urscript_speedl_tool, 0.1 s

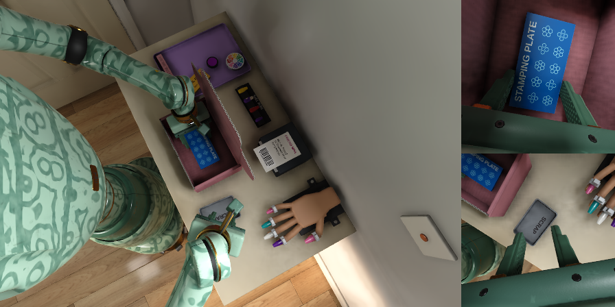R -22 732 -5, 10 94 32, 95 1 -30, 37. L -104 872 238, 15 94 -31, -89 -1 -45, 65. Base. Camera 897, 0 98 21, 100 0 0

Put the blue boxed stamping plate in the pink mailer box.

speedl(in_tool([0.000, 0.000, 0.000, 0.00, 0.00, 0.00]), a=5) # right
rq_move(169) # right
speedl(in_tool([-0.004, 0.000, 0.006, 0.00, 0.00, 0.00]), a=5) # left
rq_move(75) # left
set_base([0.000, 0.000, 0.00])
